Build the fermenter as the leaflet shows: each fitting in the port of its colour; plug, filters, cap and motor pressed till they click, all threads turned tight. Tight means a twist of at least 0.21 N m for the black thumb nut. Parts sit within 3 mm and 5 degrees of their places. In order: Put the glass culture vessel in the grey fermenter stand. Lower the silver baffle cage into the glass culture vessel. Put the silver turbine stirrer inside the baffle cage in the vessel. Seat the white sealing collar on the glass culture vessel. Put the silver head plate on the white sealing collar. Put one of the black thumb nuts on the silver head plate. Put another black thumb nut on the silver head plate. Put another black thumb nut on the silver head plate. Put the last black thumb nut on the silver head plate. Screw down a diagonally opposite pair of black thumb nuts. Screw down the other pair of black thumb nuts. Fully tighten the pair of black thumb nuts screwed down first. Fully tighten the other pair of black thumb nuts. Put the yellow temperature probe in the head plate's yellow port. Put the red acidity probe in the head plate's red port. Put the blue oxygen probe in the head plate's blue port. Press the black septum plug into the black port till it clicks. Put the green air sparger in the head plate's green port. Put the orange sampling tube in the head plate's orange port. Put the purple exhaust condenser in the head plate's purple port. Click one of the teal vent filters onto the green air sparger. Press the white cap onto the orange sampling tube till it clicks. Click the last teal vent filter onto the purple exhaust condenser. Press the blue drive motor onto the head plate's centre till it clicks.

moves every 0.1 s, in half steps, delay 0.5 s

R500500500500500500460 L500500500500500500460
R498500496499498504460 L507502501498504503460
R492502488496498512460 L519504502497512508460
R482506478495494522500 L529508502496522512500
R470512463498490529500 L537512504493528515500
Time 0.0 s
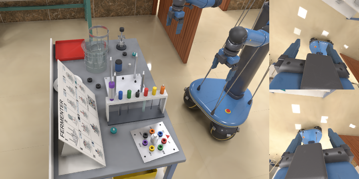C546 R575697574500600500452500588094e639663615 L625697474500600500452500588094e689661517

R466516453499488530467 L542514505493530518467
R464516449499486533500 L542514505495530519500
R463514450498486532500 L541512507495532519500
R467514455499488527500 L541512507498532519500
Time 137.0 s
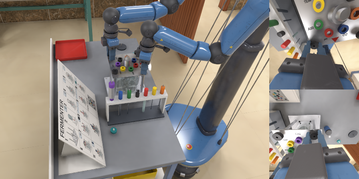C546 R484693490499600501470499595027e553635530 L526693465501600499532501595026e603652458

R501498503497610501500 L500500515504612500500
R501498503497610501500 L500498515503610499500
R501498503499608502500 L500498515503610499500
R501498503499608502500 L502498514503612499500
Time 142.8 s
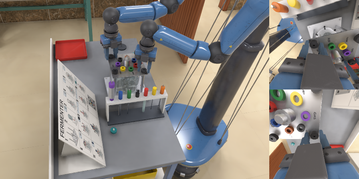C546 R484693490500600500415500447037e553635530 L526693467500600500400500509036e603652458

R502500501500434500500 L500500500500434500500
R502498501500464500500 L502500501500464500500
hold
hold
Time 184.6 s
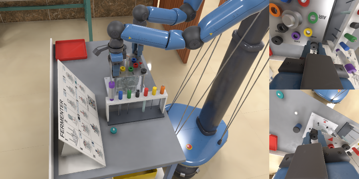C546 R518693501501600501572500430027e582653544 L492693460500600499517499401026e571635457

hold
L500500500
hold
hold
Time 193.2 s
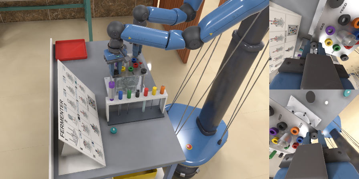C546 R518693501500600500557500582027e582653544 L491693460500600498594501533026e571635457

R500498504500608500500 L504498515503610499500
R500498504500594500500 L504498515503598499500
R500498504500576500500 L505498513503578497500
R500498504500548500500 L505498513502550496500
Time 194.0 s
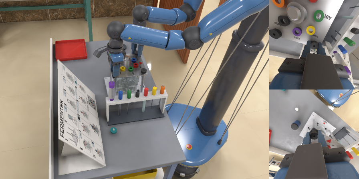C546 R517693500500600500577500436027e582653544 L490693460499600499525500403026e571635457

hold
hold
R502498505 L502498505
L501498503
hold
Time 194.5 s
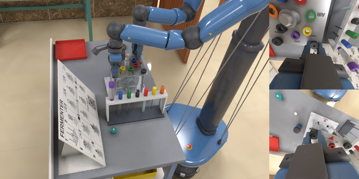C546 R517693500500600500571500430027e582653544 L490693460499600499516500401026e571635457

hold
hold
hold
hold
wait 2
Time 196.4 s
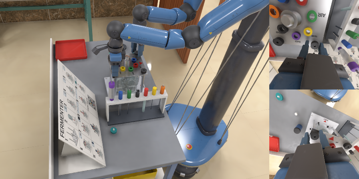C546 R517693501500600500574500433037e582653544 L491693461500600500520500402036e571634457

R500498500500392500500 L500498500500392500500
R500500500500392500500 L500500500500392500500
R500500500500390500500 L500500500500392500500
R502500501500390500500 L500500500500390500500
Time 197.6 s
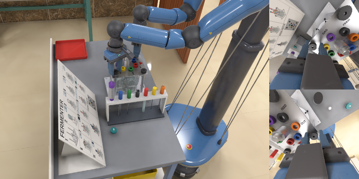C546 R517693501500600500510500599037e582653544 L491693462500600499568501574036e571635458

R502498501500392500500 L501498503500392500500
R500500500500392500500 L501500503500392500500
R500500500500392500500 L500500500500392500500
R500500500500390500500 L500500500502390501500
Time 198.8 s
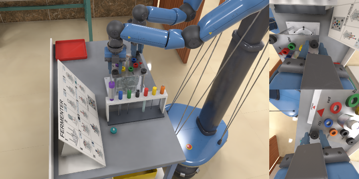C546 R517693501501600500432500426037e582653544 L491693462500600500402500482036e571634458

R500498500500450500500 L502500501500450500500
R502498501500480500500 L504500502500478500500
R502498501500496500500
hold
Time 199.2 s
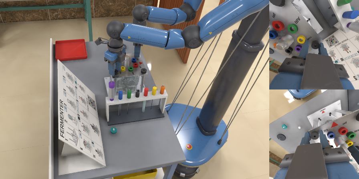C546 R517693501500600500516500401037e582653544 L491693462500600500454500411037e571634457

hold
R500500500500500500464 L501498503500500500463
hold
hold
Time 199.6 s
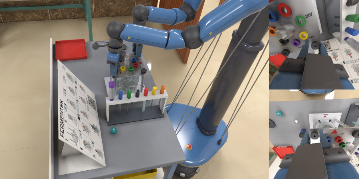C546 R517693501501600500538500408037e582653544 L491693461500600500475500403037e571635457

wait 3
R501498503499514502500 L504498511501516498500
R501498503499538502500 L504498511501540498500
R501498503500566500500 L504498511503568499500
R501498503500590500500 L502498510503592499500
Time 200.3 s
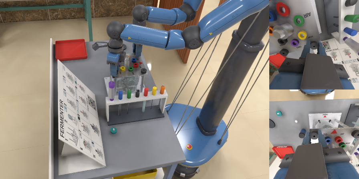C546 R517693501501600501538500408027e582652544 L491693460499600500476499403027e571635457

R501498503500604500500 L502498510503606499500
R501498503500608500500 L502498510503610499500
R501498503500608500500 L503498508501612498500
R501498503500608500500 L503498508501612498500
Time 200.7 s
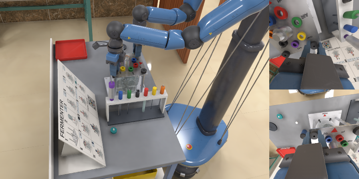C546 R517693501500600500526500403027e582653544 L491693460500600499463499407027e571635457

R501498503500610500500 L500498509503612499500
R501498503500608500500 L500498509503610499500
R501498503500608500500 L500498509503610499500
R501498503500610500500 L499498508500612500500
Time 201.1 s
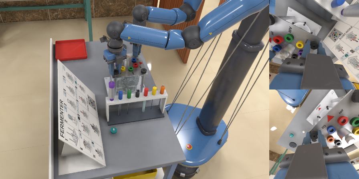C546 R517693501501600500452500412027e582653544 L491693461500600500410500457027e571635457

R499498502500608500500 L499498508500612500500
R499498502500608500500 L499498508500612500500
R499498502500610500500 L498498510501612498500
R499498502500610500500 L498498510501612498500
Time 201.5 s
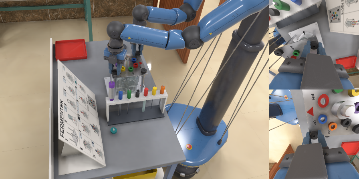C546 R517693501500600500403500476027e582653545 L491693461500600500407500538027e571635457

R499498502500608500500 L498498510502612501500
R499498502500608500500 L497498512502612501500
R499498502500608500500 L497498512502612501500
R499498502500610500500 L497498512502612501500
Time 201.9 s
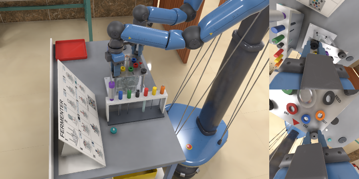C546 R517694501500600500423500564027e582653545 L492693460500600499476501597027e571635457

R499498502500610500500 L497498512502612501500
R499498502500608500500 L499498513503612499500
R498498504500608500500 L498498514503612499500
R498498504500608500500 L498498514503612499500
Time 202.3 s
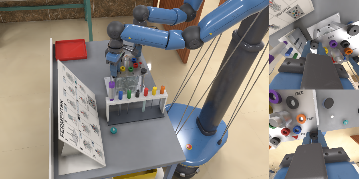C546 R517694501500600500496500600027e582653544 L492693460500600499555501583027e571635457

R500498504500608500500 L501500513502612501500
R500498504500610500500 L501498513502612501500
R500498504500610500500 L501498513503612499500
R500498504500610500500 L501498513503612499500
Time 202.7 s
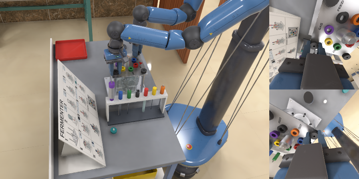C546 R517694501500600500564500577027e582653544 L491693460500600499597500525027e571635457

R500498504500596500500 L502498514503600499500
R500498504500578500500 L503498512503580499500
R500498504500550500500 L503498512501554498500
R501498503500522500500 L503498512501526498500
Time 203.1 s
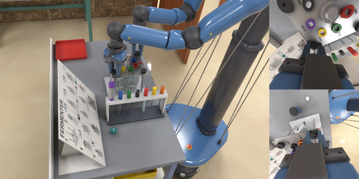C546 R517694500500600500600500494027e582653544 L491693460499600499577500437027e571635457

hold
hold
hold
hold
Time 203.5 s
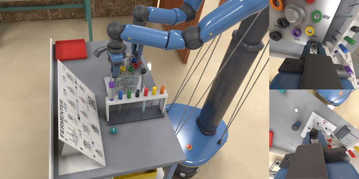C546 R517694501500600500578500437027e582653544 L491693460499600500527500404027e571635457

L501498503500500500500
hold
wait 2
L502498501
hold
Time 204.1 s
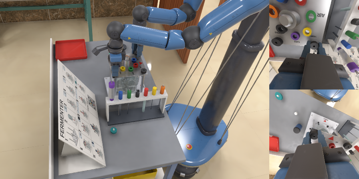C546 R517694501500600500572500430027e582653544 L491693460500600499516499401027e571635457

hold
hold
R502498505500500500510 L502498501500500500510
R502498505500500500509 L502498501500500500509
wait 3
R500500500
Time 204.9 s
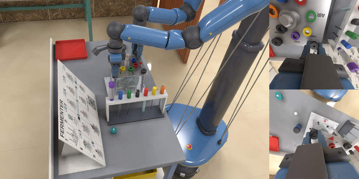C546 R517694501500600500572500430027e582653544 L491693460500600499516500401027e571635457

R499500497500494500500 L499500502500496500500
R501500498500472500500 L500500504503474499500
R500500500500448500500 L500500509502448501500
R500500500500422500500 L501500507500422500500
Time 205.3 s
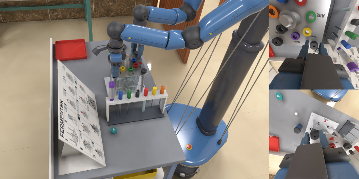C546 R517693501500600500572500430036e582653544 L491693460500600499516499401036e571635457

R502498501500404500500 L503498503500404500500
R502498501500396500500 L502498501500396500500
R500500500500394500500 L500500500500394500500
R500500500500394500500 L500500500500394500500
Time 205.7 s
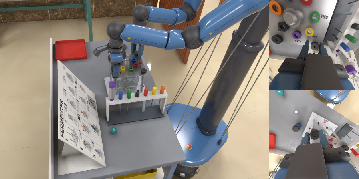C546 R517694501500600500581500442036e582653544 L491693461500600500530500405036e571635457

R500500500500394500500 L500500500500396500500
R500500500500394500500 L500500500500396500500
R500500500500396500500 L500498500500394500500
R502498501500396500500 L500498500500394500500
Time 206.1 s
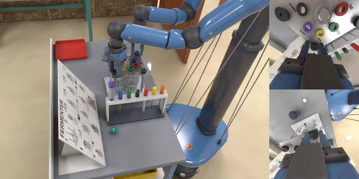C546 R517694501500600500598500521036e582653544 L491693462500600500591500458036e571635458

R502498501500394500500 L500498500500394500500
R500500500500394500500 L502500501500394500500
R500500500500394500500 L502500501500394500500
R500500500500394500500 L500500500500396500500
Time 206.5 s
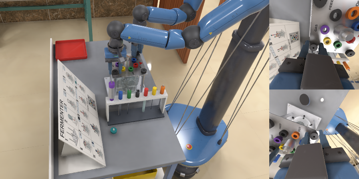C546 R517694501500600500552500585036e582653544 L491693462500600500593500537036e571635458

R500498500500394500500 L502500501500394500500
R502498501500396500500 L504498502500394500500
R502498501500396500500 L503498503502396501500
R502500501499394502500 L501498503502396501500
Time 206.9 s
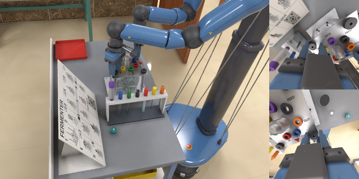C546 R517694501500600500485500599036e582653545 L491693462500600499547501588036e571635458

R500500500499394502500 L499500502500394500500
R500500500500394500500 L500500500500394500500
R500498500500400500500 L500498500500398500500
R500500500500416500500 L500498500500416500500
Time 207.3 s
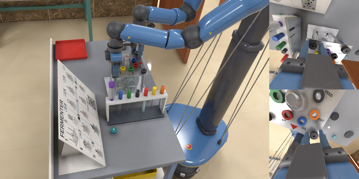C546 R517693501500600500413500549036e582653544 L491693461500600500459500591036e571635458

R500500500502440501500 L500500500500440500500
R500498500502468501500 L500500500500468500500
R502498501500490500500
hold
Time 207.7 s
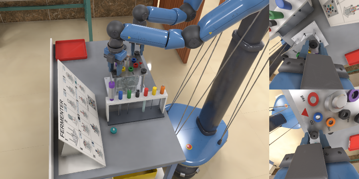C546 R517693501500600499404500471036e582653545 L491693462500600500406500534036e571634458

hold
R500500500500500500464 L500498500500500500464
hold
hold
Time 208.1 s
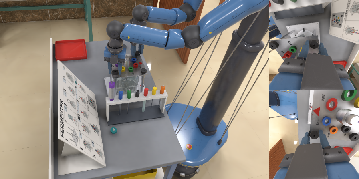C546 R517693501500600500416500445036e582653544 L491693462501600500400501506036e571634458

hold
hold
L500500500
R503500499500506500500 L500500500501506503500
R503500499500528500500 L500500500501528503500
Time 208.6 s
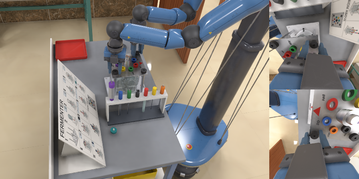C546 R517694501500600500416500445028e582653544 L491693462501600500400501506036e571634458

R502500501500554500500 L500500500500554500500
R502500501500580500500 L500500500500580500500
R502500501500598500500 L497500501500598500500
R500500500500604500500 L496500500500604500500
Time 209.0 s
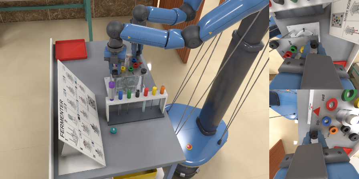C546 R517694501500600500416500446027e582653544 L491693462501600500400501507027e571634458

R501500498500606500500 L495500502500606500500
R501500498500606500500 L492500503501606503500
R500500500500608500500 L491500505501608503500
R498500499500608500500 L490500507502608501500
